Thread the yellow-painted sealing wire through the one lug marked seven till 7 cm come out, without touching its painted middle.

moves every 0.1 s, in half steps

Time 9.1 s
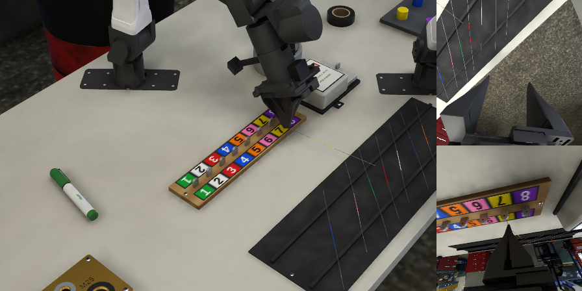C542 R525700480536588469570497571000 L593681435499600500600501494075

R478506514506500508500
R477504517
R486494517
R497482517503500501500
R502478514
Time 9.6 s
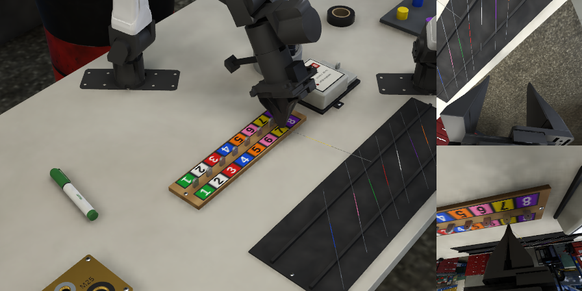C542 R523701482533590471570498571000 L593681435499600500600501494075

hold
hold
R510478502499502494500
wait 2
R503486503
R498492505
R495494509499504494500
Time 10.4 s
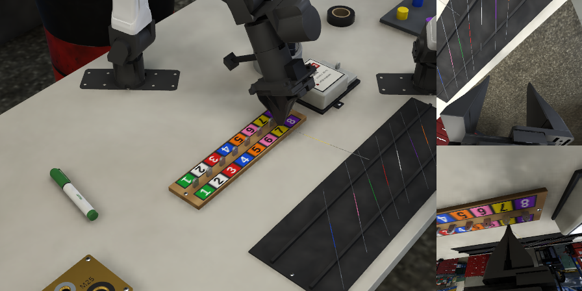C542 R523700483533590471570497571000 L593681435499600500600501494075

R492496510
R491498513
hold
hold
hold
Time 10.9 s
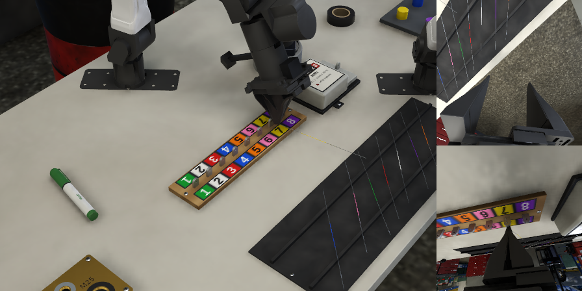C542 R521700484533590471571497571000 L593681435499600500600501494075

hold
R502496504498502495522
hold
hold
R502494504
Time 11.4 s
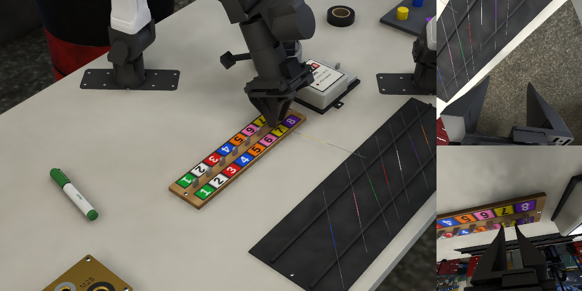C542 R521700484533590471571497570022 L593681435499600500600501494075

R502494504
R496496506
R488498512497502497500
R480502518
R473504523
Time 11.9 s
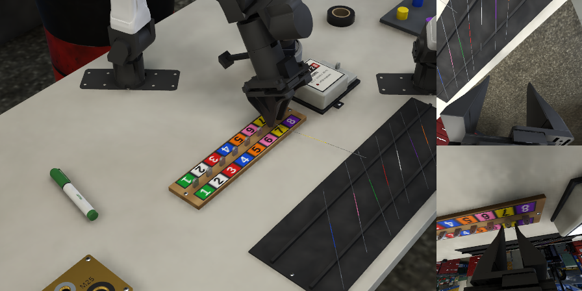C542 R520701485534590471571496570022 L593681435499600500600501494075

R475504522
R479502516
hold
R495496504495502498500
hold
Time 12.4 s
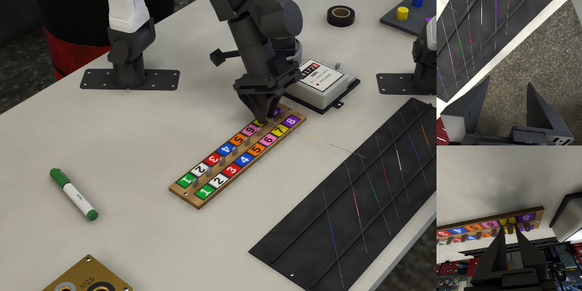C542 R516702488533590471571497571022 L593681435499600500600501494075

hold
hold
hold
hold
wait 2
R500496500497502497478
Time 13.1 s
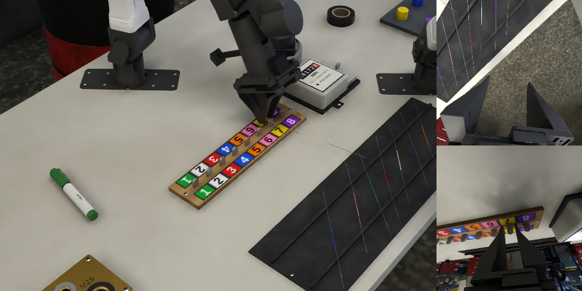C542 R516701488533590470571497571022 L593681435499600500600501494075

hold
hold
hold
R492498506499502498500
R475500518501504502500
R459500530502504504500
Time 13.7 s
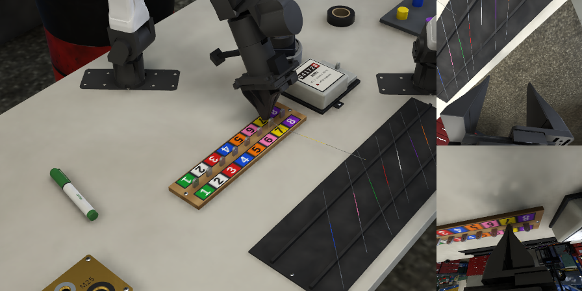C542 R516701488533590470571497571000 L593681435499600500600501494075

R446500545501504506500
R436500553
R432500558
R434500552
R441498544501504506500
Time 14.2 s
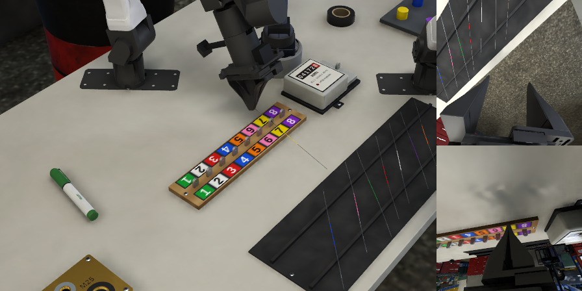C542 R510701494533589470570498571000 L593681435499600500600501494075

R451498533
R462498524
R471500518
R476502511502502504500
R482504508
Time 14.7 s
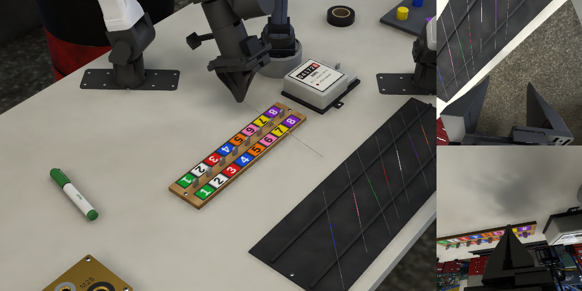C542 R504699499533590470571498571000 L593681435499600500600501494075

hold
hold
hold
R489506505499502503537
hold
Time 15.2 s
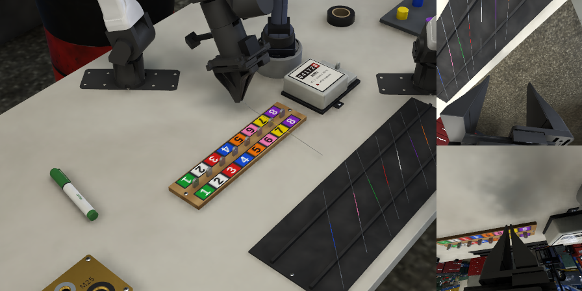C542 R504699499532590470571498571016 L593681435499600500600501494075

hold
R489504505
hold
hold
R489490505502502504500
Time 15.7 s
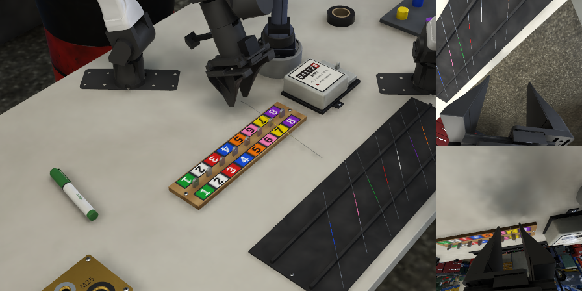C542 R504699499532590470571498571037 L593681435499600500600501494075

R484470507502502505500
R482442508
R483414506
R493394503497504497500
R496396502496504495500
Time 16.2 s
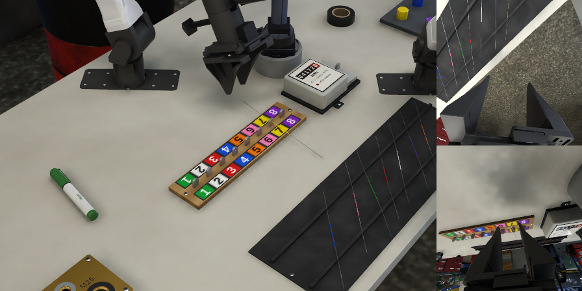C542 R503690499532590470571498571037 L593681435499600500600501494075

R492414506497502497500
R488438508498502501500
R488458508
hold
hold
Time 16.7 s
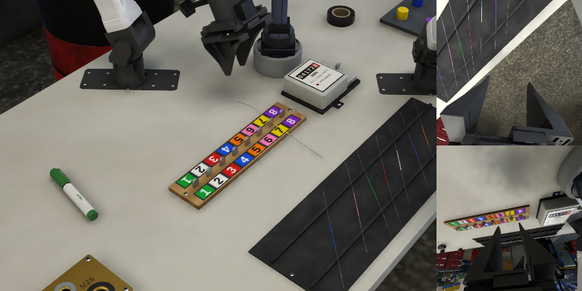C542 R502682500533590470571498571037 L593681435499600500600501494075

R496484500
hold
hold
hold
hold
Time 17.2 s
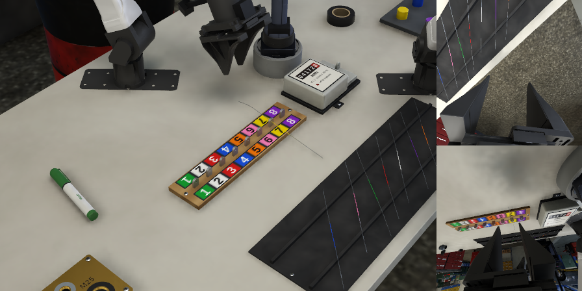C542 R501682500532590470571498571037 L593681435499600500600501494075

hold
hold
hold
hold
hold
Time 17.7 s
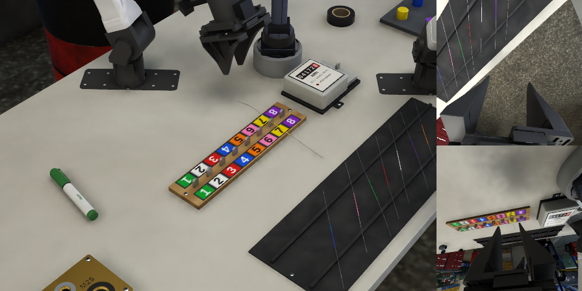C542 R501682500532590470571498571037 L593681435499600500600501494075

hold
hold
hold
hold
hold
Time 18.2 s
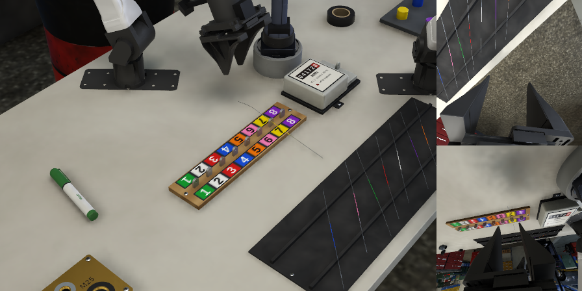C542 R501682500532590470571498571037 L593681435499600500600501494075

done
